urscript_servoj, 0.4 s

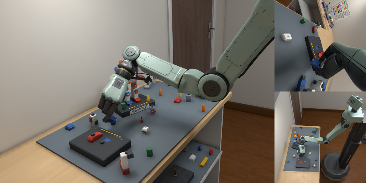R joints -5 25 85 47 -97 -111, 640 204 77, 41 25 -88, -46 89 3, 11, tips 18 34 149, 21 73 150, 8 54 75, -14 52 67. Torso joints 664. Base. Camera 34 723 476, 60 -71 -36, -78 -62 -8
servoj([-0.0858, 0.4333, 1.4773, 0.8174, -1.6921, -1.9319])
rq_move(231)
set_thumb([0.018, 0.034, 0.149])
set_index([0.021, 0.073, 0.150])
set_middle([0.008, 0.054, 0.075])
set_ring([-0.014, 0.052, 0.067])
set_torso([0.664])
set_base([0.000, 0.000, 0.0000])

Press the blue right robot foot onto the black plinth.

servoj([-0.0051, 0.3755, 1.4775, 0.8475, -1.8274, -2.1137])
rq_move(255)
set_thumb([0.021, 0.054, 0.143])
set_index([0.024, 0.054, 0.143])
set_middle([0.008, 0.055, 0.075])
set_base([0.000, 0.000, -0.0003])
